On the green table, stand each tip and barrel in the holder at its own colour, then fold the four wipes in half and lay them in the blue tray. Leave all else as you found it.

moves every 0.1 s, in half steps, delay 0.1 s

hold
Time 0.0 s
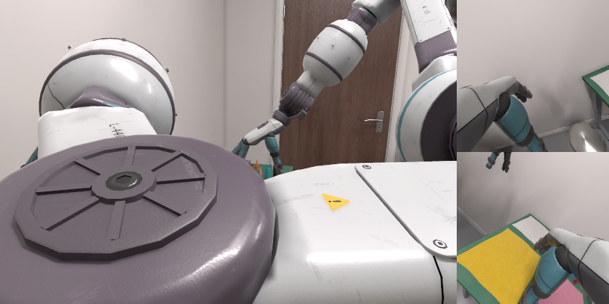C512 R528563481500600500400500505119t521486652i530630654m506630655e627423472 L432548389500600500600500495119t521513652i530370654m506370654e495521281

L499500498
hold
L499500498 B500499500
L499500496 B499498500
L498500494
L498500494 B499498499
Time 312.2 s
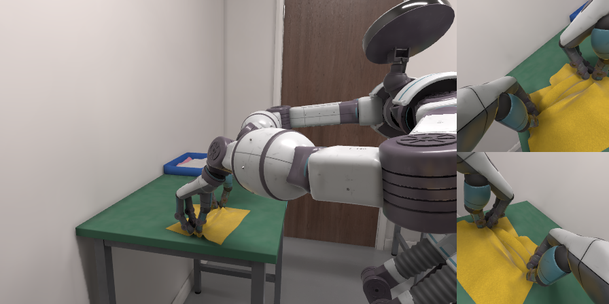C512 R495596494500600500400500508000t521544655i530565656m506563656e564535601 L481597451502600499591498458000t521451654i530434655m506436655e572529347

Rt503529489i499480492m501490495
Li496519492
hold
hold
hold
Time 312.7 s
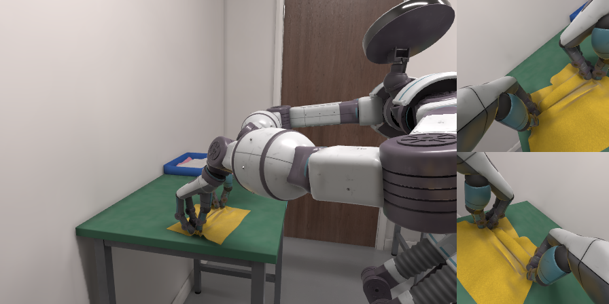C512 R495596494500600499400500508000t521546654i530561654m506561655e564535601 L482597451502600499591498459000t522450654i532434656m506437654e572529347

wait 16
R500504500 L500500500
R500500500 L500496500502500501500
R498496501502500501500 L499492498
R498494501 L499490498501498502500
R500492500 L500490500
R501490502 L498490501
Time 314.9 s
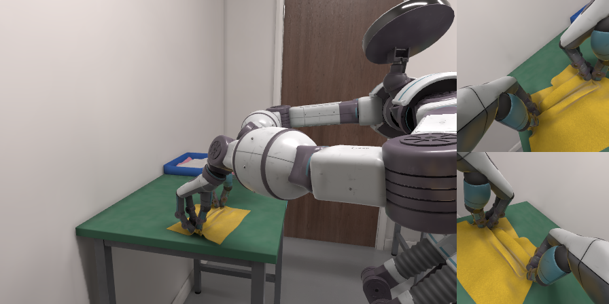C512 R495595494500600500400500508000t521546654i530561654m506561655e563534600 L482595451501600500591499459000t522450654i532434656m506437654e573529347

R498488501 L498490501
R498488501 L500490500501500502500
R498486501 L502486499
R498482501 L502482499
R498480501 L502480499
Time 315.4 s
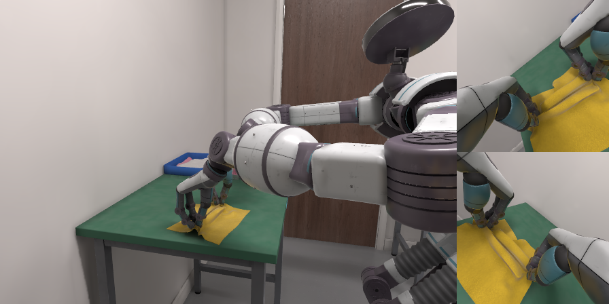C512 R495592494500600500400500508000t521546654i530561654m506561655e563533601 L482593451500600500591500459000t522450654i532434656m506437654e573528346

R498480501 L504482499
R498480501e498482501 L504482499
R498480501 L502480499
R498480501 L502478499
R498480501 L502478499
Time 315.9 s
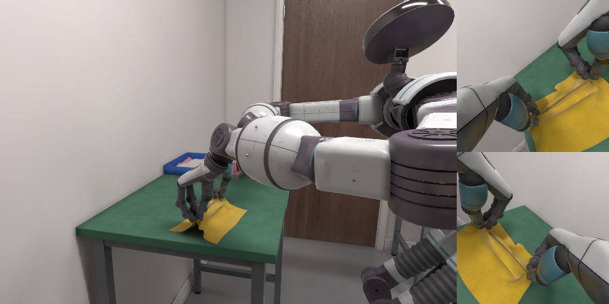C512 R494587494500600500400500508000t521546654i530561654m506561655e563529601 L482587451500600500591500459000t522450654i532434656m506437654e573527346

R498480501 L502480499
R498480501 L501480498
R498480501 L501480498
R498480501 L502480499
R498482501 L502482499
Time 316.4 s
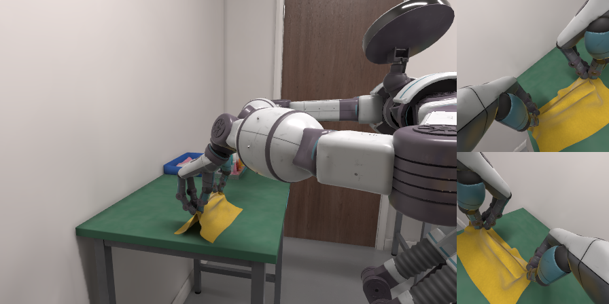C512 R494581494500600500400500508000t521546654i530561654m506561655e563527601 L483581451500600500591501459000t522450654i532434656m506437654e574525345

R498484501 L502482499
R500488500 L502486499
R500490500e501490504 L500490500
Re501490502 L500494500
hold
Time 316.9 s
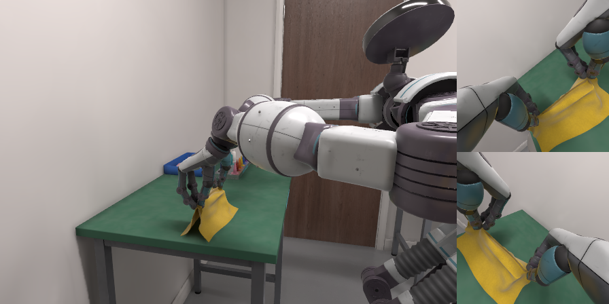C512 R493577494500600500400500508000t521546654i530561654m506561655e563525601 L483577450500600500591500459000t522450654i532434656m506437654e574524345

hold
hold
hold
R499496502 L500496500
R499490502 L498492501
R499484502 L499486502
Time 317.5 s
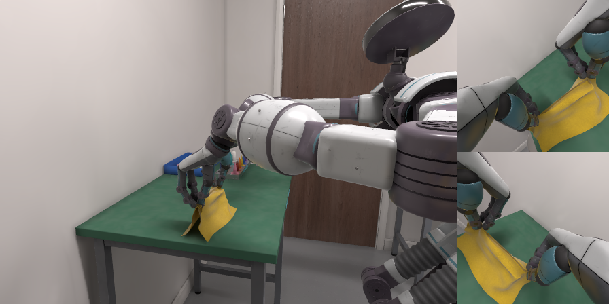C512 R493577494500600500400500508000t521546654i530561654m506561655e563524601 L483577450500600500591500459000t522450654i532434656m506437654e574524345

R499482502 L499482502
R497478503 L497476503
R496474501 L494474502e496488501
R496472501501500502500 L494474502
R497474503e501480502 L497474503
